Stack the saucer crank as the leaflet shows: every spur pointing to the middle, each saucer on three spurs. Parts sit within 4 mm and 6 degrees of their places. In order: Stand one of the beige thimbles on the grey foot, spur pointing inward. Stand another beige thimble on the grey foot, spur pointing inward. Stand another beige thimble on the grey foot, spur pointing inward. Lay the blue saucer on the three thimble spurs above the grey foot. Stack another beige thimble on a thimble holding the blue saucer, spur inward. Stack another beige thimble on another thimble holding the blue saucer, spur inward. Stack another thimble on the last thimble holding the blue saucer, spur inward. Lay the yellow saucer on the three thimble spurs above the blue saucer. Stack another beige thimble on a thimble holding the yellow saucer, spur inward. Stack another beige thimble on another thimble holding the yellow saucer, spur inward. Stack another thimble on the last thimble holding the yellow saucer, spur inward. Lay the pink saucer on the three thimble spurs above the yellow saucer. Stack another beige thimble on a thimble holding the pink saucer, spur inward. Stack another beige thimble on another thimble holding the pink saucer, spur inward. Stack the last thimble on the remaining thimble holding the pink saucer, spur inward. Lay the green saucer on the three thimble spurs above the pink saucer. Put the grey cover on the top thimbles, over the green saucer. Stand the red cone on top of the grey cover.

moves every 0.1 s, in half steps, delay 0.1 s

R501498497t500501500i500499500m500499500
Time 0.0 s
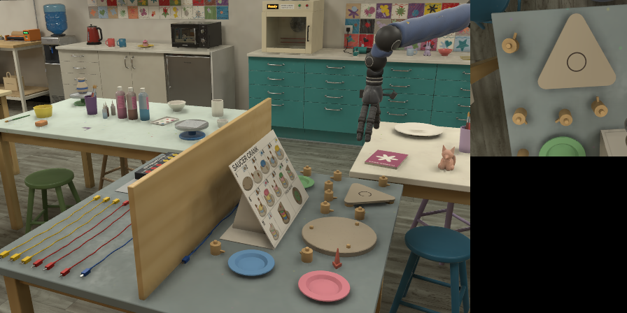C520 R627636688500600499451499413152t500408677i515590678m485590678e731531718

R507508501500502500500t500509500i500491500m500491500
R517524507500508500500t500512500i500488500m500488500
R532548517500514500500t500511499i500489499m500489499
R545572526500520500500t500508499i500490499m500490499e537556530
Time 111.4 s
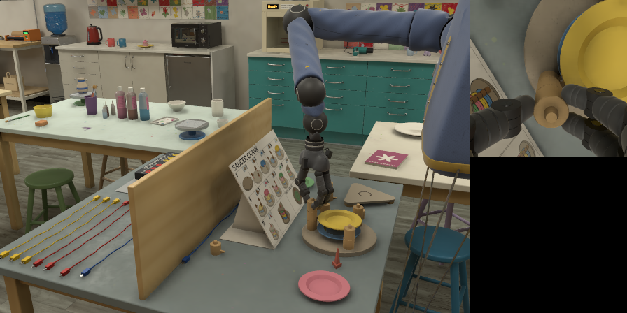C520 R560670605499600497561498421024t500476676i515521677m485524678e560535703

R501496497t500499500i500501500m500501500
R501494497t500498500i500502500m500502500
Rt500497500i500503500m500503500
R501496497t500496500i500504500m500504500
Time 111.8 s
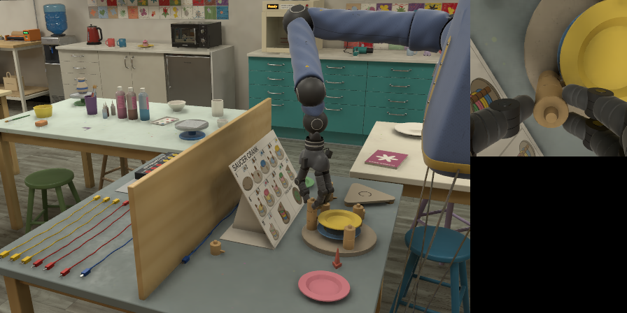C520 R560670605499600497561498421028t500474676i515523677m485526678e560535703

R501494497t500489500i500512500m500511500
R501484497t500488500i500513500m500511500
R502470499
R503454501i500505500e508462506
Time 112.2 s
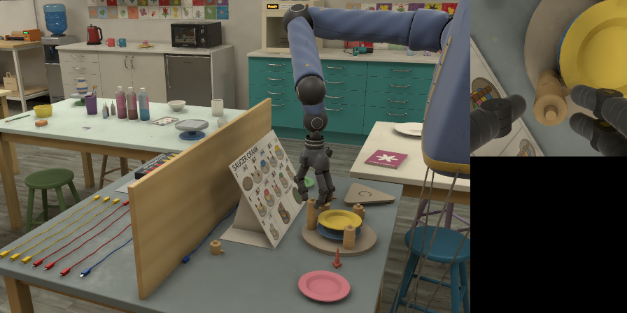C520 R560668605499600497561498421050t500462676i515535678m485536678e560532703

R504444507
R512452517502498499500
R519470532
R529486549502496499500
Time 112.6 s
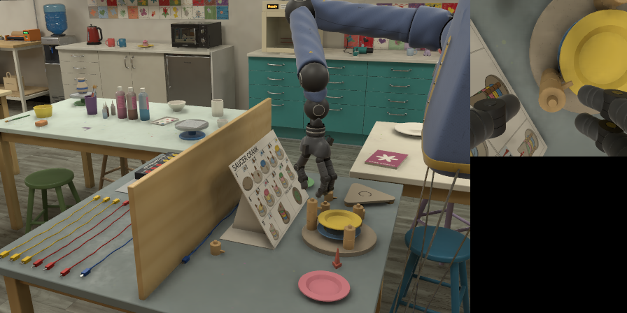C520 R561659607499600497561499421055t500460676i515538678m485538678e562525705

R538496570500496500500i500501501e546494569
R543500581500496500500
R543502579502496499500
R534502558502496499500
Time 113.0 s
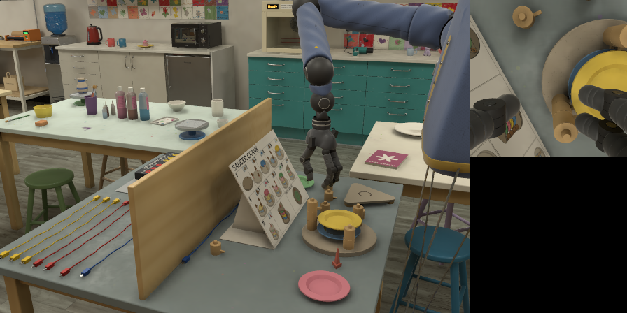C520 R570657624499600498564499423056t500460676i515539678m485538678e574523723

R523500539
R512498517
hold
hold
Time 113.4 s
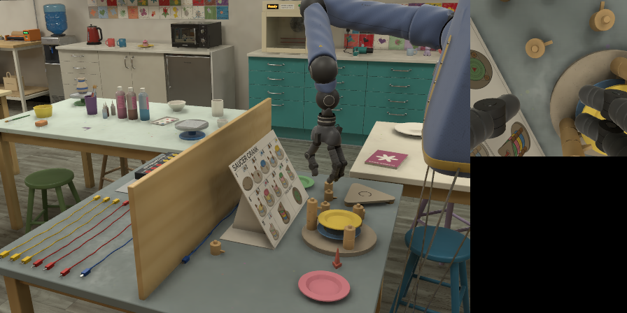C520 R574658631499600498565499424056t500460676i515539678m485538678e578524728

hold
hold
B496504499
B487513498
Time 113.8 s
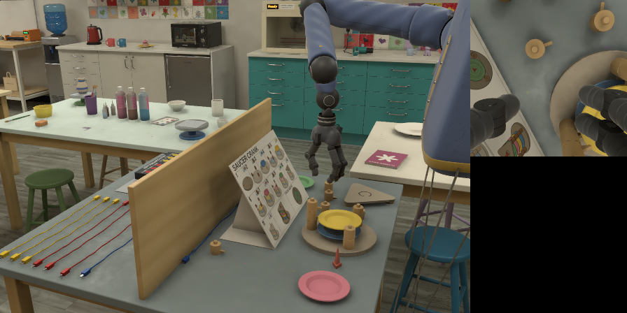C520 R574658631500600498565499424056t500460676i515539678m485538678e579524727

B477523496
B469531494
B463537493
R501498497 B458541492
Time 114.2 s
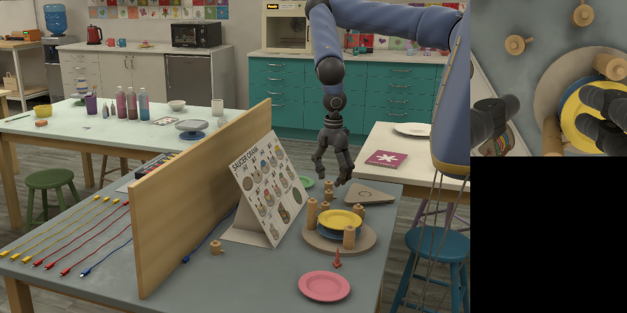C520 R581658619500600498564499423056t500460676i515539678m485538678e588523712

B456544491
B457543492
B460539493
B466533494
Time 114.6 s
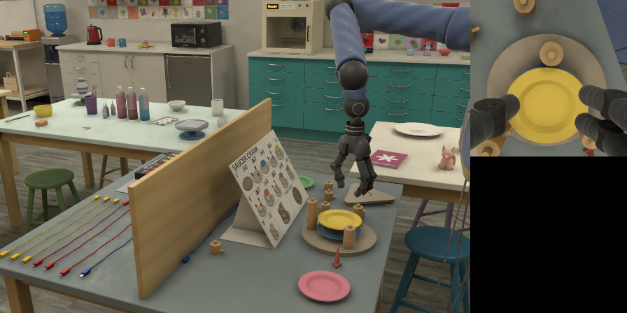C520 R593658598499600498562499422056t500460676i515539678m485538678e603524692

B474526495
B483517496
B492508498
hold
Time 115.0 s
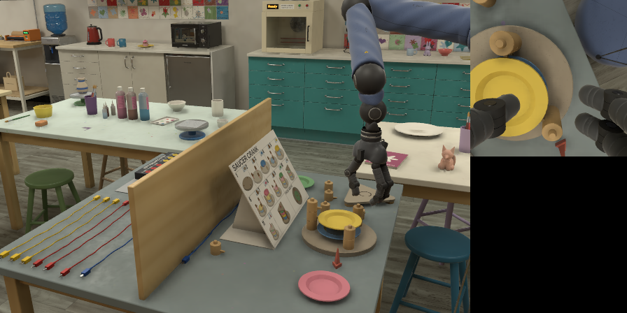C520 R600658587499600499561499421056t500460676i515539678m485538678e610524684

hold
hold
hold
hold
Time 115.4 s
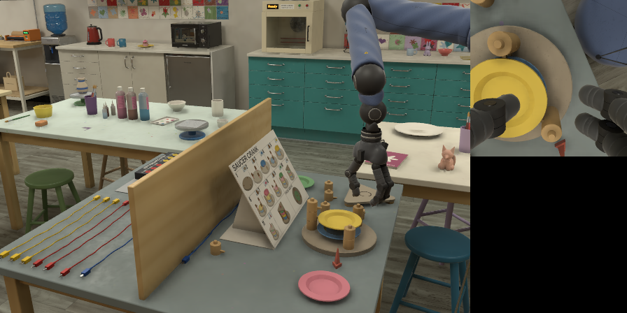C520 R599658587500600498561499421056t500460676i515539678m485538678e609524683

hold
hold
hold
R505504518
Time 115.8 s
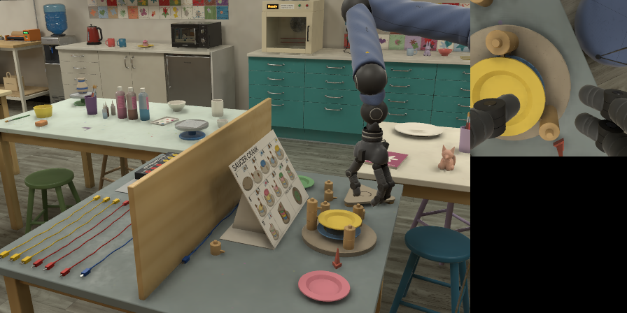C520 R599658587499600498561499421056t500460676i515539678m485538678e609524683

R510512541500498500500
R515524571500496500500
R520532597502494499500e590522583
R522536614502494499500e607520587
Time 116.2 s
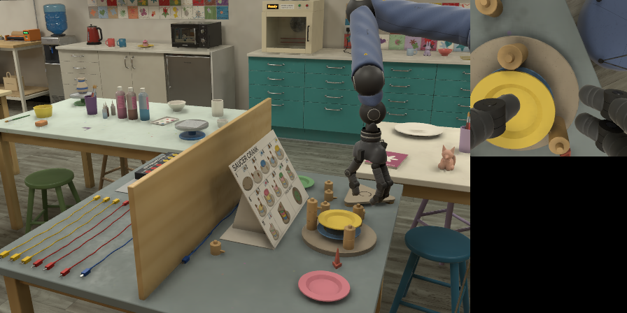C520 R602662599500600498563499422056t500460676i515539678m485538678e622527696

R523538615503494501500e611520582
R520538608503494501500e607524570
R516538592502494499500
R512536560502496499500e572542543
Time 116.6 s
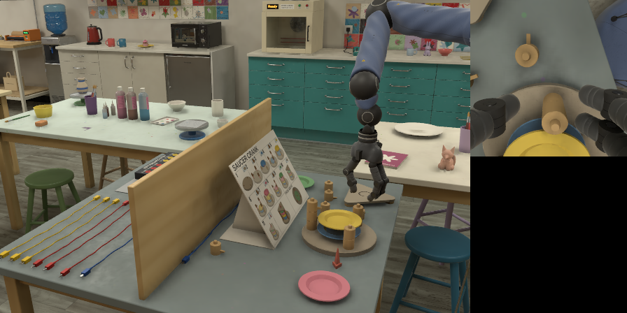C520 R606671623500600499566499425056t500460676i515539678m485538678e644532711

R506530532e547554527
R502518510e525538514
R500504500e511518506
Re505504502
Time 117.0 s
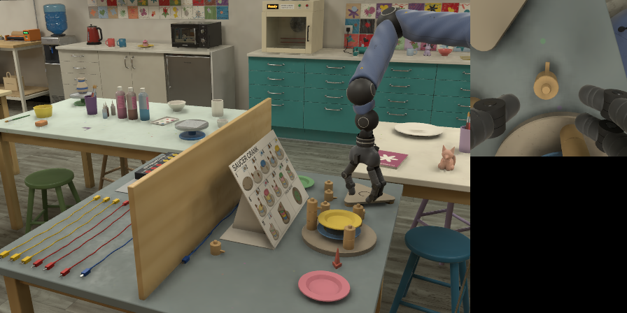C520 R607677630500600500567499426056t500460676i515539678m485538678e650539714

hold
hold
hold
hold
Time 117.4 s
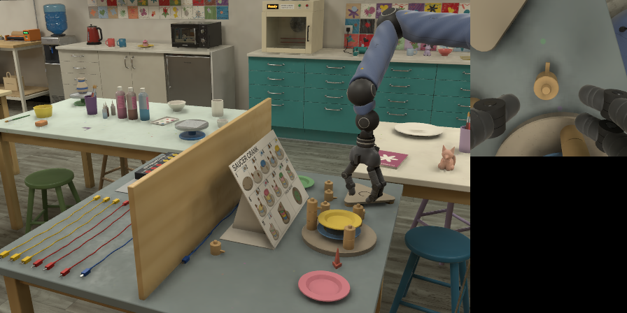C520 R607676630500600500567500426056t500460676i515539678m485538678e650539714

R500500496
hold
hold
hold
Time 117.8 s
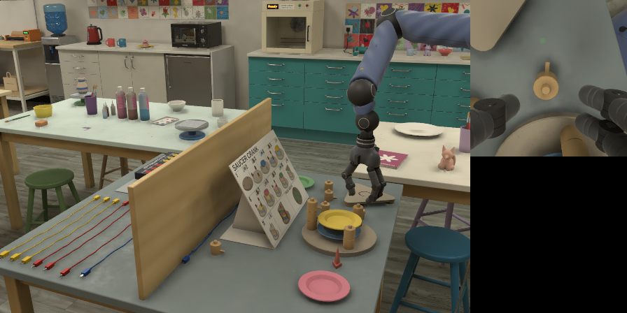C520 R607677630500600500567500426056t500460676i515539678m485538678e649539714

R501520502t500505500i500494500m500495500
R498542505
R498552505t500505500i500494500m500495500
R498548501t500505500i500494500m500495500
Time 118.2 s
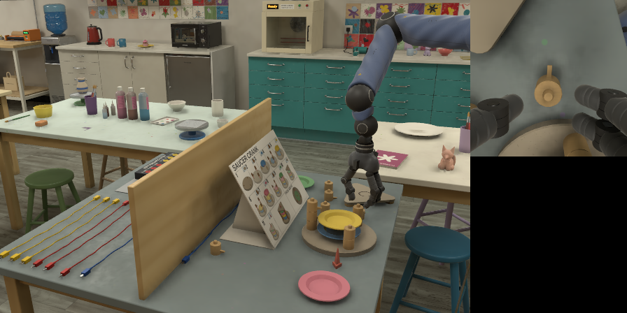C520 R607684631501600500567500426046t500465676i515533678m485534678e649545714

R501540497t500505500i500494500m500495500e501526502
R503532497t500505500i500494500m500495500e500520500
R501520497501502502500t500505500i500494500m500495500
R501514497t500505500i500494500m500495500
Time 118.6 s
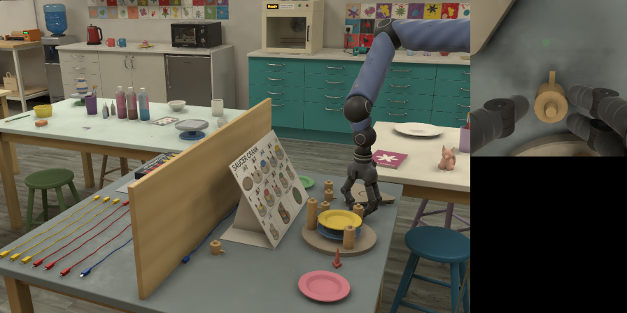C520 R607692631500600500567500426033t500471676i515526678m485528678e648549713

R499506498t500505500i500494500m500495500
R501504497t500505500i500494500m500495500
Rt500499500i500500499m500495500
Ri500500499m500495500
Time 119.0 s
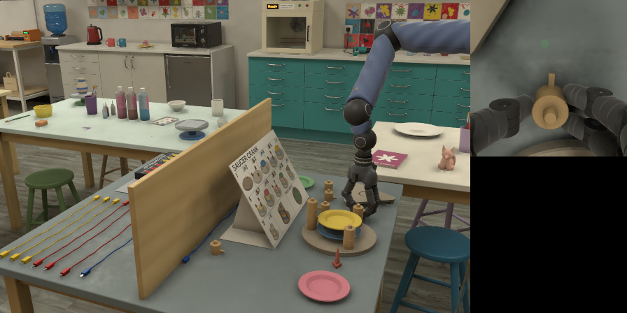C520 R607693631500600500567500425026t500474677i515523679m485522678e648550713

R499498498t500504499i500495499m500499500
Rt500510497i500492498m500497498
Rt500511497i500492498m500496498
Ri500492498
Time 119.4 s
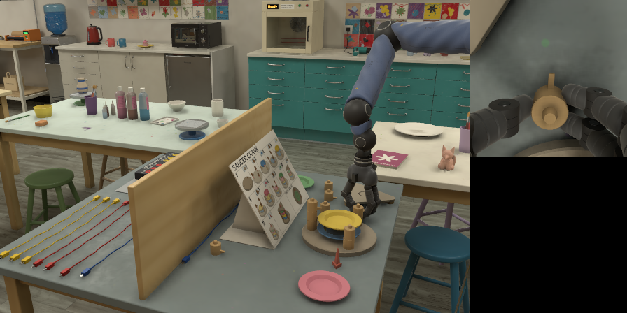C520 R607693631500600500567500425024t500475676i515522678m485521678e648551713

hold
hold
R501478497
R500454496500498500500
R498424488500494500500e506452504
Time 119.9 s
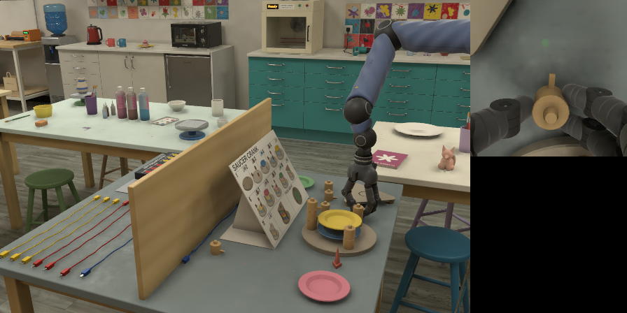C520 R607689631500600500567500426024t500475676i515522679m485521678e649548714

R494406474500490500500i500491497m500495498e492438497
R486396454500482500500t500510497i500490497m500494498e469436482
R479402435501474497500t500511496i500489496m500493497e447440469
R470412417501466497500t500512496e424442452
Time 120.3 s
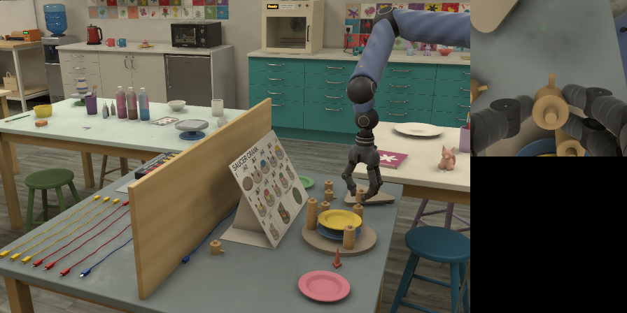C520 R604668622499600500576500435024t500475676i515522678m485521678e642534710

R467428403502460499500m500493498e410450440
R464444396500456500500e406458429
R465454391499454498500e405468421
R460470387500452500500e402480413
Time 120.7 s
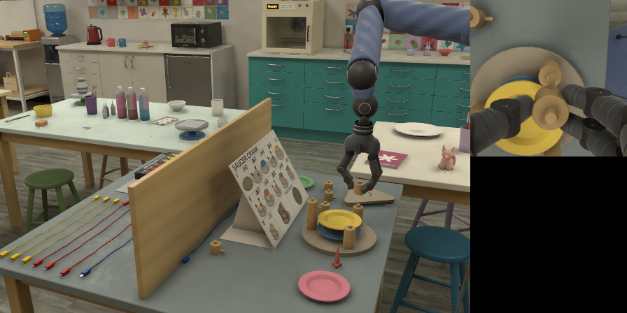C520 R596656601500600500592500462024t500475676i515521678m485521678e620524694

R462484384500450500500e405492408
R462494386500450500500e413500409
R465498398500452500500e426502415
R473504420498460501500e449506434
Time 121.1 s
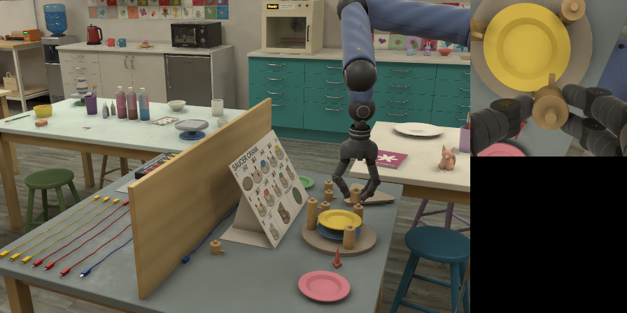C520 R587654578500600501600500497024t500475676i515521678m485521678e600523673

R482512443498468501500
R490526469498480501500
R496530484t500510497i500491497m500494498
R500522494500498500500t500509497m500495498
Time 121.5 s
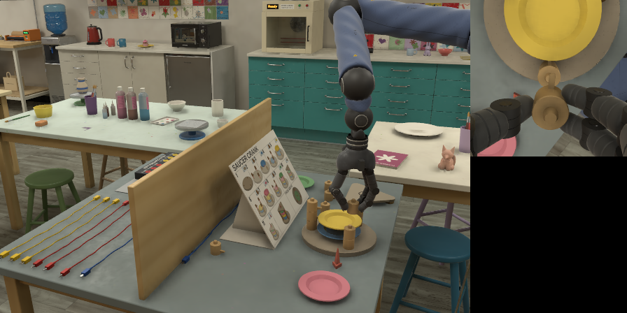C520 R584658570500600500599500514024t500475676i515521678m485521678e595525666

Ri500492498m500495499
hold
hold
hold
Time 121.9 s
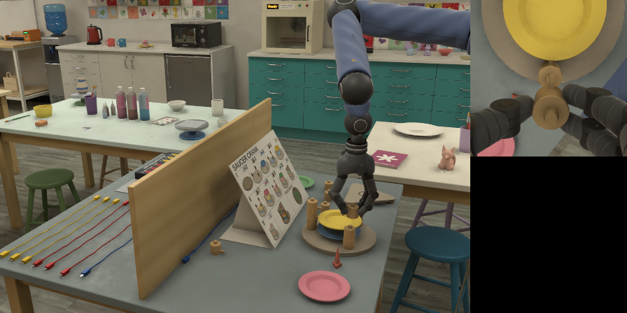C520 R584660569500600500599500514024t500475676i515522679m485521678e594527665

R498514507502500499500
R498530516504500499500
R498536516
R499532509501498497500
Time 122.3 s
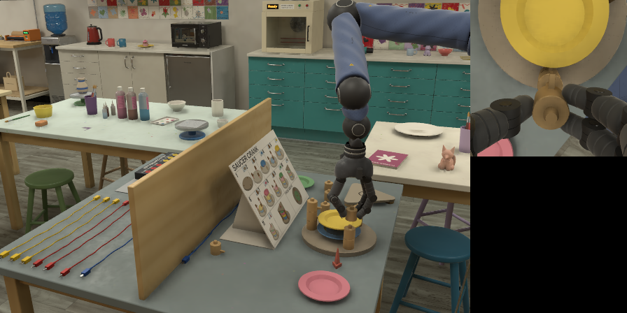C520 R584666572501600502599499514024t500475676i515522679m485521678e594531665

R500524500
R501518497
R503516497
R501512497
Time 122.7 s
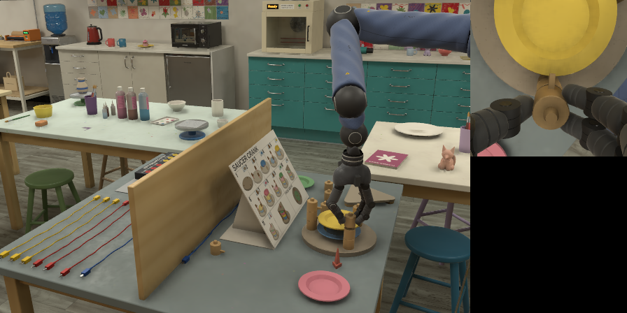C520 R584670573502600502599498515024t500475676i515522679m485521678e593534665

R501506497
Re500494500
R501498497i500491497m500494498
Rt500510497i500490497m500493498
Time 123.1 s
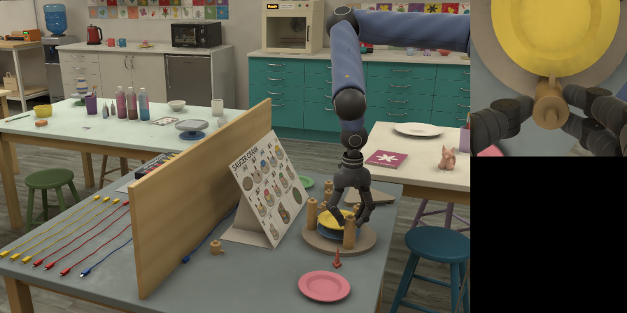C520 R584672573502600502599498515024t500475676i515522679m485521678e593535664

Rt500506498i500494498m500496498
Rt500502500i500498500m500499500
R501496497t500499500i500501500m500501500
Rt500498500i500502500m500502500
R501496497t500497500i500503500m500503500
R501494497t500496500i500504500m500504500
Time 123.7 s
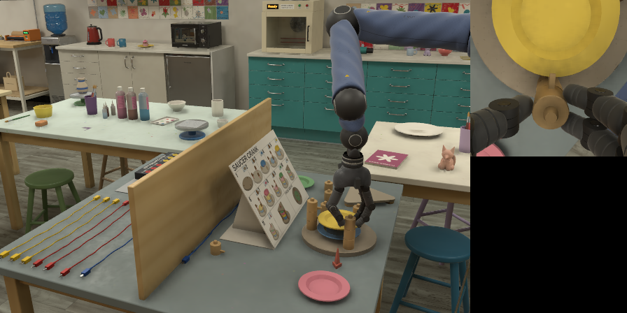C520 R584672573502600502599498515028t500473677i515524679m485523678e593535665

R501492497t500489500i500513499m500513500
R501480497t500489500i500514499m500514500
R501466497
R500454504501498502500i500504500
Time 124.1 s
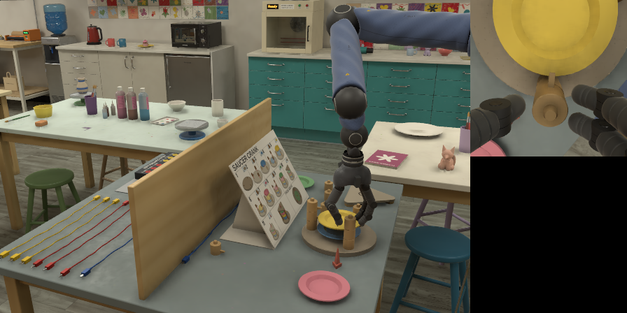C520 R584669573502600502599498515051t500462677i515536678m485536678e593532665

R499450513500494500500i500501500
R498462533500486500500
R496482557500476500500
R496500585499466498500
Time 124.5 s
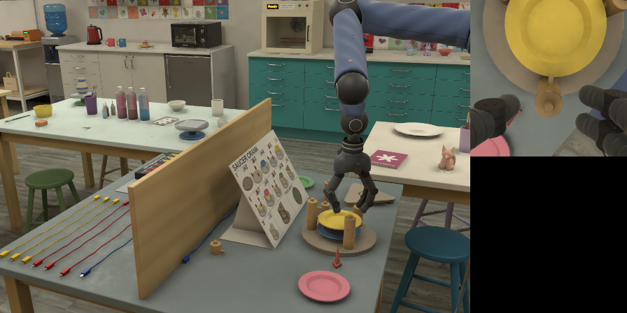C520 R583660578501600502597499522056t500460677i515539678m485539678e599525672

R494512605499458498500e570492582
R493518614498454501500e580494585
R493516616498454501500e583498582
R493516616498452501500e585500576
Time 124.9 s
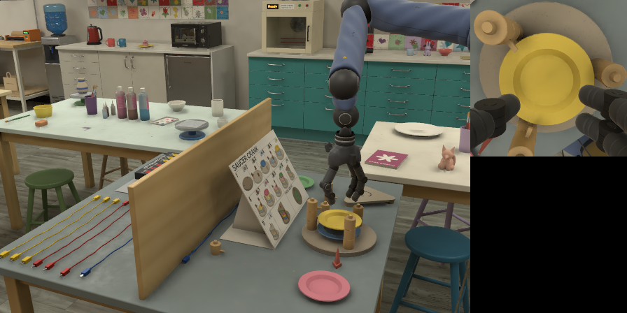C520 R582664601501600501586499552056t500460677i515539678m485539678e616524690

R493518614501452502500e583500571
R493518614501452502500e579502562
R492518612501454502500e578506558
R493524597500460500500e575534557
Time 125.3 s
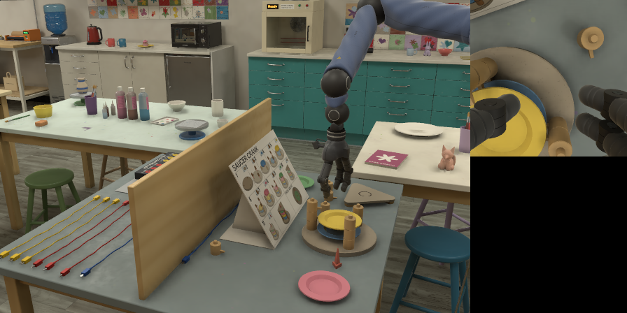C520 R580668627500600500562499578056t500460677i515539678m485539678e633524703

R495530577500468500500e560548543
R496534546501480502500
R497530520501490502500
R501518504
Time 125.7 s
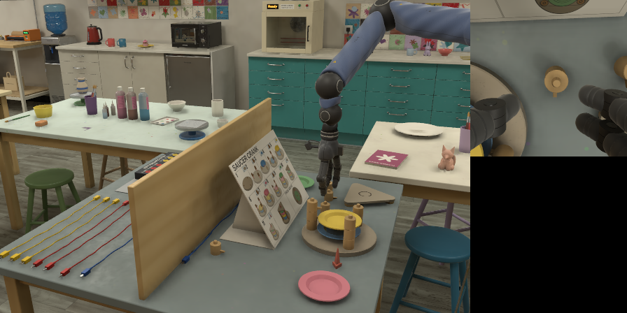C520 R579675642500600499545500589056t500460677i515539678m485539678e641531709

hold
hold
hold
hold
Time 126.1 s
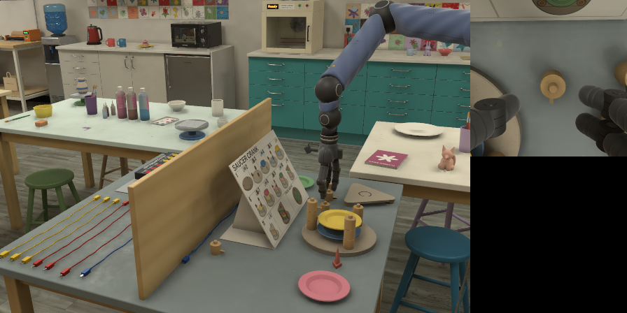C520 R579677642500600500545500589056t500460677i515539678m485539678e641532709

R499496498
hold
hold
hold
R500520500t500505500i500495500m500495500e504534505
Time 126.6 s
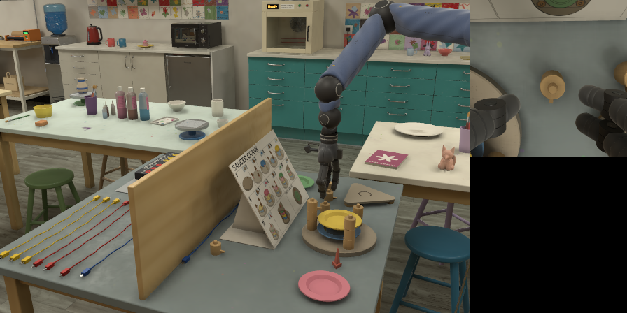C520 R579676642500600500545500589056t500460677i515539678m485539678e641532709

R499542503500498500500e507562508
R500552504t500505500i500495500m500495500e504562505
R499550503t500505500i500495500m500495500
R501540497t500505500i500495500m500495500
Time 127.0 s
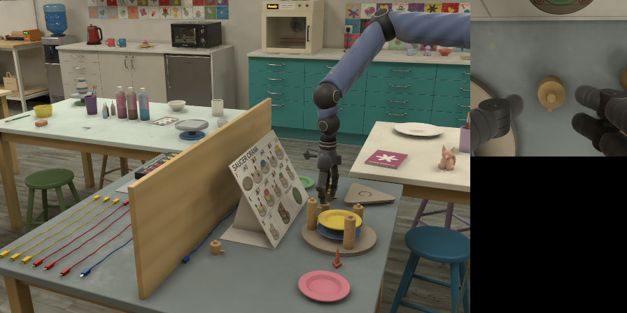C520 R579685644501600500544500590045t500466677i515533678m485534678e641543710

R501530497t500505500i500495500m500495500
R503522497t500505500i500495500m500495500
R501514497t500505500i500495500m500495500
R499506498t500505500i500495500m500495500
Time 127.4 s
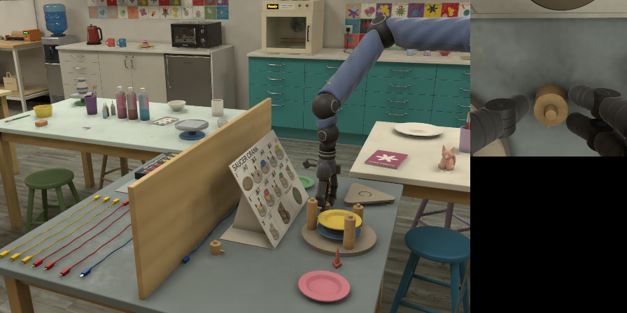C520 R579692643500600500544500590033t500472677i515527678m485528678e640547709

R501502497t500505500i500495500m500495500
R501500497t500501500i500495500m500495500
Rt500501500i500499500m500499500
Rt500506498i500497499m500496499
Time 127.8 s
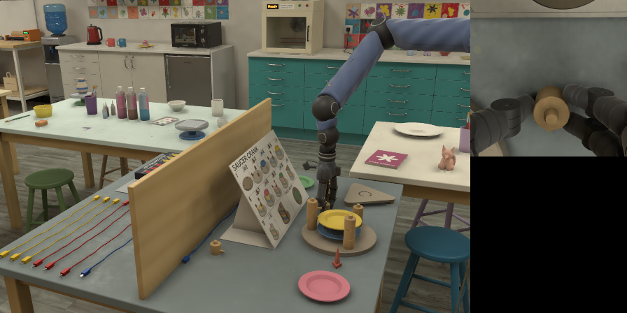C520 R579693643500600500544500590025t500476677i515523678m485524678e640547709

Rt500511496i500494497m500494497
Rt500513495i500492497m500491497
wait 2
R503476497m500491497
R504452494500506500500
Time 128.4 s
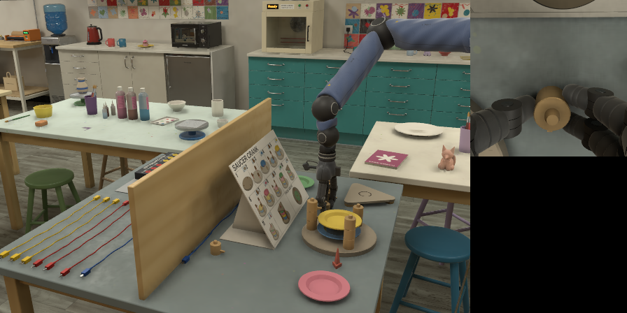C520 R579693643500600500544500590024t500477676i515522678m485523678e640546709

R509432484500524500500
R514426471502546499500
R519436456502564499500
R522450451500574500500
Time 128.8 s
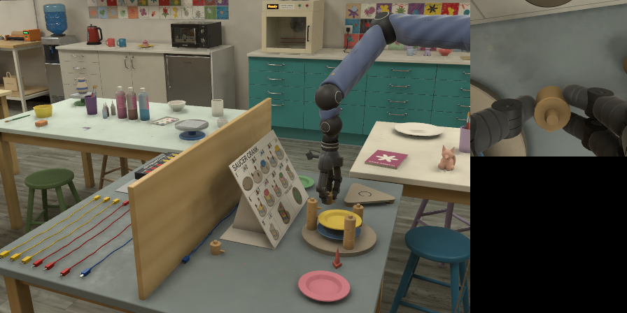C520 R581679639500600500564500577024t500477676i515522678m485523678e642541711

R524458450500580500500
R524460450499580498500
R524460450499578498500
R523460448500580500500
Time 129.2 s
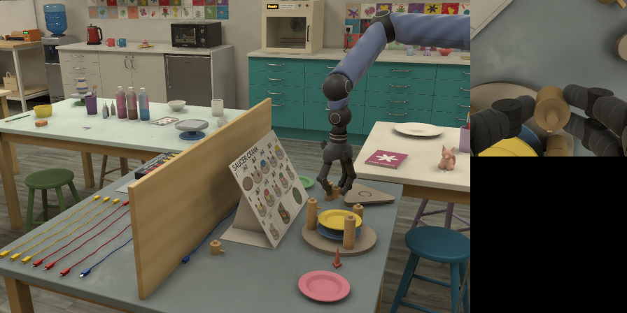C520 R586671629500600500596500529024t500477676i515522678m485523678e641541710

R525460448500580500500
R525462449499578498500
R524462452499578498500
R524462452501578497500
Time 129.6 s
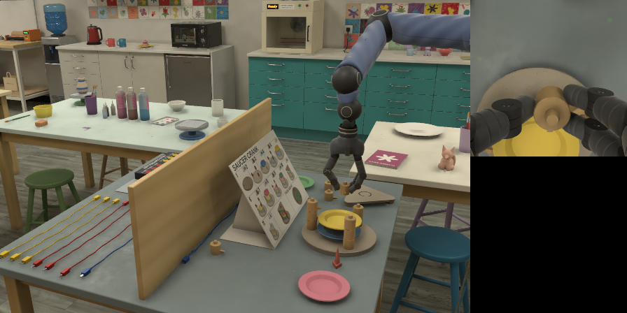C520 R591662618499600500596501471024t500477676i515522678m485523678e637541707

R522468451499574498500e464450473
R521480455500568500500e460424468
R515496466500552500500e472456477
R511516479499532498500
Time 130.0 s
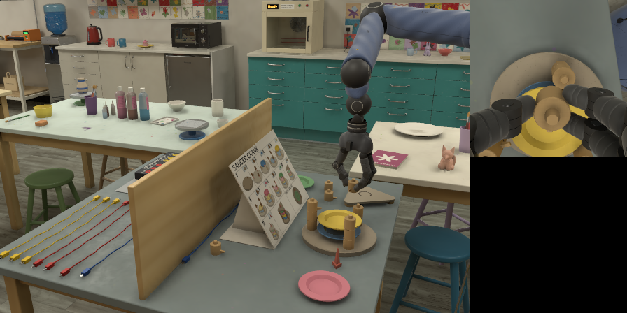C520 R594657610499600500572501430024t500477676i515522678m485523678e630531702

R505518492499516498500
hold
hold
hold
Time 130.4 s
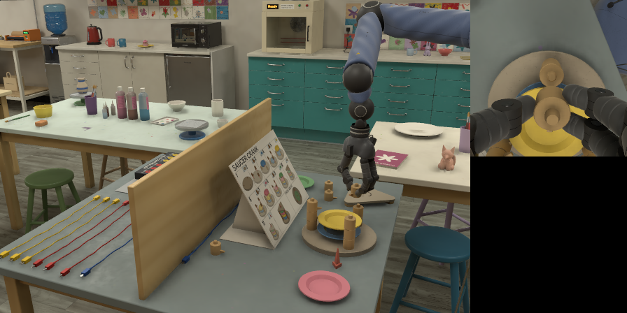C520 R596660608500600500560500420024t500477676i515522678m485523678e627532700

hold
hold
R513514506
R522528513
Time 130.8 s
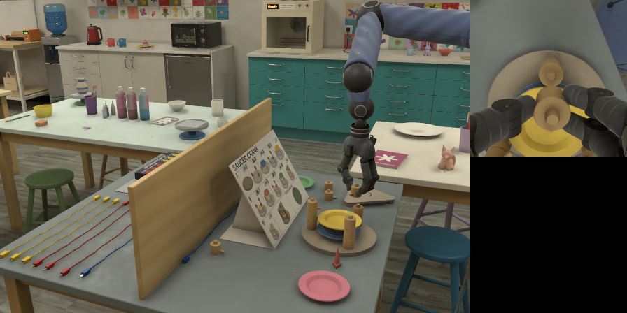C520 R596660607500600500560500420024t500477676i515522678m485523678e627532700

R520534512
R510530505
R504524499500498500500
R501520497
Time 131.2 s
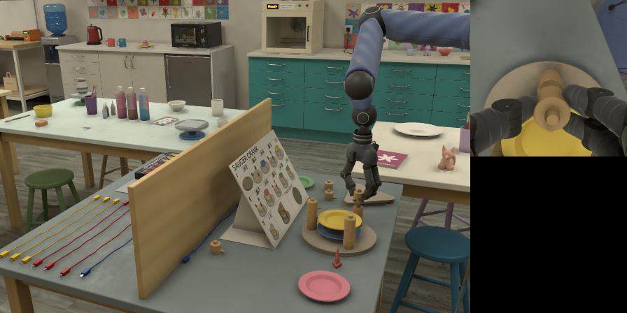C520 R599668610500600500561500420024t500477676i515522678m485523678e629539702

R501516497
R501512497
R501504497
hold
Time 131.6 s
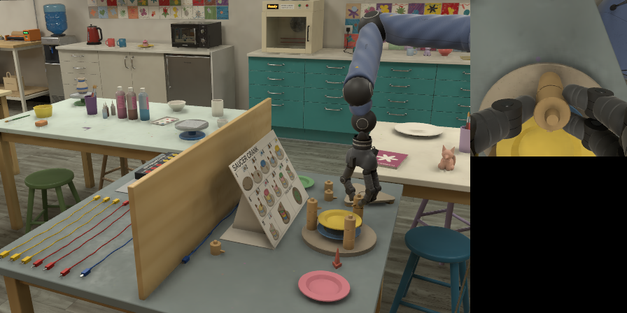C520 R599672610500600500561500421024t500477676i515522678m485523678e629542702

hold
R501496497t500506499i500496499m500495499
Rt500499500i500499500m500499500
R501494497t500499500i500502500m500502500
